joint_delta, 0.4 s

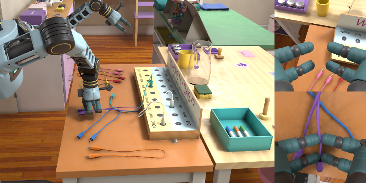R joints 120 9 -131 105 -65 51 -30, 406 -25 6, 1 1 -100, 27 -96 0, 0, tips 19 -7 108, 19 8 108, -19 8 108, -19 -9 108. L joints 39 62 -6 98 51 -80 110, 592 481 237, 75 15 -64, 20 -98 0, 18, tips 19 17 109, 19 -17 109, -19 -17 109, -19 17 109. Torso joints 561. Base. Camera 462 -1283 696, 9 90 -42, 100 -9 2

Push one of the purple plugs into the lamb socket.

R516512515505515522492500t500503499i500495498m500495498r500504498 Lt500500500i500500500m500500500r500500500 B500500500
